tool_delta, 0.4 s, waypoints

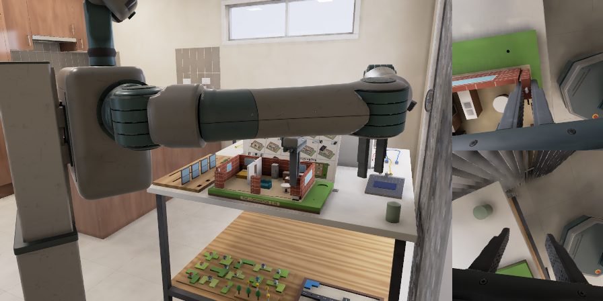R 405 300 911, 0 100 0, -84 0 -55, 66. L 229 398 1107, 0 100 0, -45 0 -89, 13. Base. Camera 478, 0 25 97, 100 2 0

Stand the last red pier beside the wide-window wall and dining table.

R500500500500500500500 L500496507500500500495 B500500500
